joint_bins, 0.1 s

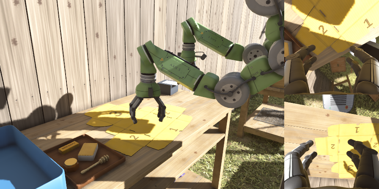R joints -12 -37 90 65 108 162 30, 413 -120 202, 0 2 -100, 0 100 2, 91, tips 18 -56 147, 18 51 147, -18 51 147, -18 -51 147. L joints 3 -25 61 78 59 -147 102, 437 217 120, 2 1 -100, -71 -70 -2, 90, tips 18 55 147, 18 -51 147, -18 -51 147, -18 51 147. Torso joints 764. Base. Camera 30 887 480, 51 -80 -32, -84 -54 0

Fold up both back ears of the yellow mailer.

129 137 122 125 130 126 129 168 128 127 128 128 126 128 128 126 128 128 130 128 128 132 127 126 130 126 107 165 128 128 128 128 132 128 128 132 128 128 124 128 129 128 128 128
